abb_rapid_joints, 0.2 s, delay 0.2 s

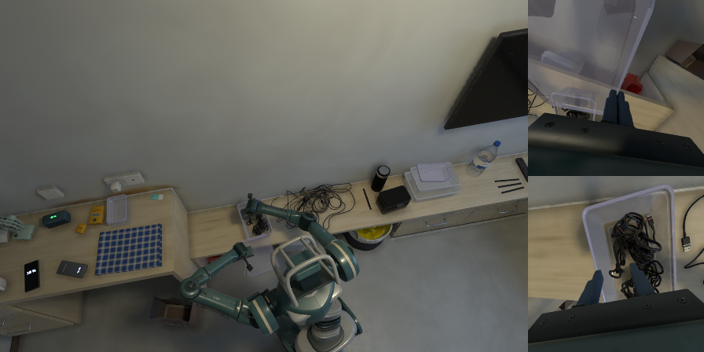R joints 63 3 -58 59 46 -87 57, 594 -7 110, 20 9 -98, -19 -97 -12, 48. L joints 114 43 -120 128 -92 66 68, 375 146 192, 14 -4 -99, 24 97 0, 1. Torso joints 116. Base. Camera -224 236 1998, 46 -21 -86, -51 -86 -7
T_ROB_R: MoveAbsJ [63.0,2.5,-58.2,58.8,46.1,-87.0,56.6], vmax, fine, tool0;
T_ROB_R: g_MoveTo 47.8;
T_ROB_L: MoveAbsJ [114.1,42.9,-119.5,127.7,-91.7,66.1,68.1], vmax, fine, tool0;
T_ROB_L: g_MoveTo 1.3;
Set_torso [116.1];
Set_base [0.0,0.0,0.0];

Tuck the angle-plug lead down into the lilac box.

T_ROB_R: MoveAbsJ [60.0,3.3,-58.6,63.5,45.4,-87.5,59.2], vmax, fine, tool0;
T_ROB_R: g_MoveTo 44.3;
T_ROB_L: g_MoveTo 0.3;
Set_base [0.1,0.0,0.0];
